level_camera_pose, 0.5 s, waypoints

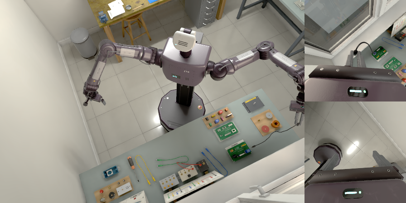R -568 1517 654, 0 100 0, -94 0 33, 110. L 715 1226 357, -1 72 -70, -91 29 30, 11. Base. Camera 1729, -8 92 39, 100 9 0
R358879413500600500406500533110 L679807339499572430409529530011 B500500500

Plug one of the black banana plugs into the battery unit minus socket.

R358879414500600500406500533110 L679807339499572430409529531000
